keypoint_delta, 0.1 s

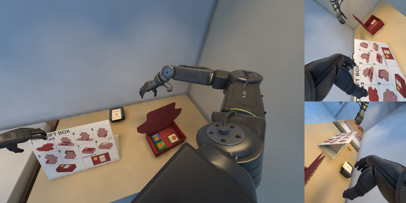R -23 439 487, -10 98 19, -98 -7 -16, 67, tips 13 0 104, 18 79 105, 3 79 105, -11 80 102, -23 80 90. L -517 453 191, -18 97 16, -70 -1 -72, 67, tips 13 1 104, 18 -79 105, 3 -79 105, -11 -80 102, -23 -79 90. Base. Head -42 45. Camera 1575, 0 71 70, 100 0 0

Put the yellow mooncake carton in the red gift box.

R500500499500499501500500501t500500500i500499500m500500500r500500500l500500500 L499500499498500497505500504t500500500i500500500m500500500r500500500l500500500 B544520554
